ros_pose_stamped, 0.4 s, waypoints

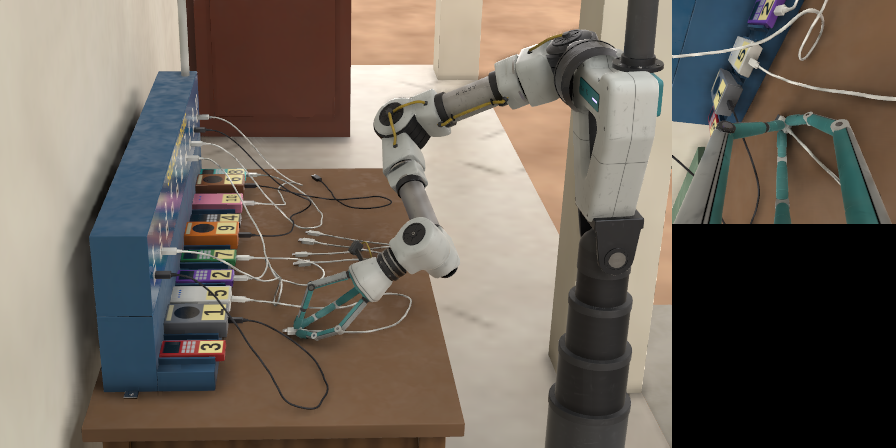R 588 3 16, 80 -3 -60, -60 1 -80, 7, tips 0 -5 196, 12 2 197, -12 3 197. Base. Camera 664 1859 1052, -7 -91 -40, -100 8 0
pose: {position: {x: 0.5879, y: 0.0028, z: 0.0157}, orientation: {x: -0.624, y: 0.642, z: -0.321, w: 0.309}}
gripper: {position: 0.0071}
thumb: {thumb_x: 0.0000, thumb_y: -0.0051, thumb_z: 0.1955}
index: {index_x: 0.0118, index_y: 0.0021, index_z: 0.1972}
middle: {middle_x: -0.0123, middle_y: 0.0031, middle_z: 0.1971}
base: {forward: 0.0000, left: 0.0000, turn_left: 0.000}

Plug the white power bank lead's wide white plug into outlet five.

pose: {position: {x: 0.5879, y: 0.0030, z: 0.0128}, orientation: {x: -0.624, y: 0.642, z: -0.321, w: 0.309}}
gripper: {position: 0.0000}
thumb: {thumb_x: 0.0000, thumb_y: -0.0039, thumb_z: 0.1952}
index: {index_x: 0.0016, index_y: 0.0003, index_z: 0.1951}
middle: {middle_x: -0.0023, middle_y: 0.0016, middle_z: 0.1949}
base: {forward: 0.0000, left: -0.0004, turn_left: 0.000}
